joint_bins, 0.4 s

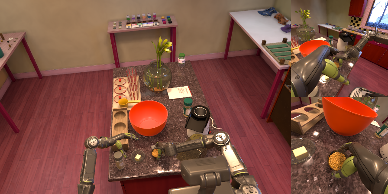R joints 91 3 -107 87 48 -61 114, 523 134 944, 4 34 -94, 99 -10 0, 74, tips 15 5 124, 24 93 125, 6 94 125, -10 40 66, -21 39 59. L joints 64 76 -38 92 139 -81 -3, 404 295 1211, -32 -66 -69, -79 59 -20, 96, tips 15 12 123, 21 -106 124, 4 -106 125, -13 -107 122, -28 -104 102. Torso joints 451. Base. Camera -377 233 2267, 75 -4 -66, -12 -99 -7

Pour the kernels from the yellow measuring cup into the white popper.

128 128 128 128 128 128 128 146 128 138 128 127 123 128 128 121 127 128 128 126 128 128 126 128 128 128 128 128 128 128 255 128 128 128 128 128 128 128 128 128 128 128 128 128 128 128 128 128 128 128
